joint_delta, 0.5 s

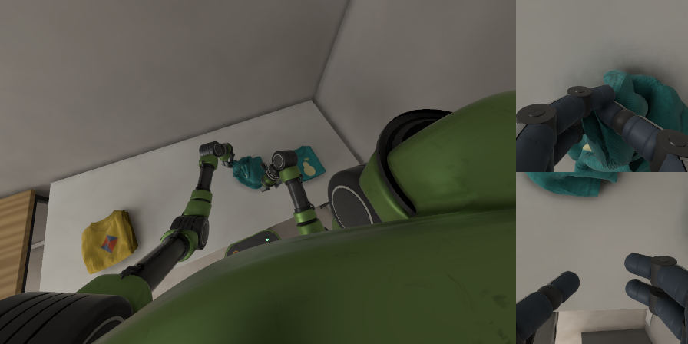R joints 4 -18 122 31 -108 84, 341 -209 167, 5 -16 -99, 18 -97 17, 35, tips 0 -27 145, 12 26 147, -12 26 147. L joints -25 20 68 24 -53 149, 571 -61 109, -5 -6 -100, 65 -76 1, 0, tips 0 3 144, 12 1 145, -12 -5 148. Torso joints 760. Base. Camera 89 -25 964, 39 -17 -90, -39 -92 0

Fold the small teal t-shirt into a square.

R500500500500500500501t500500500i500500500m500500500 L578538498586398409500t500476485i500517490m500524486 B500500500
